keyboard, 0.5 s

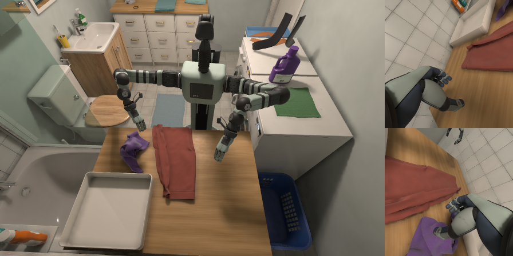R -294 834 619, -3 100 1, 58 2 -81, 49, tips 13 8 105, 18 70 105, 3 70 105, -10 71 102. L 137 817 424, -2 99 -13, 54 12 83, 51, tips 13 -8 104, 17 -72 105, 3 -72 105, -10 -73 102. Base. Camera 1821, 0 81 58, 100 0 0

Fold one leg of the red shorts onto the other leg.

R> d20 f13 w29 i3 q14 j4 x13 thumb 0 -1 0 index 0 -3 0 ring 0 -1 0 L> a54 f13 s14 k6 e12 j4 x14 thumb 0 -9 0 index 0 8 0 middle 0 6 0 ring 0 5 0
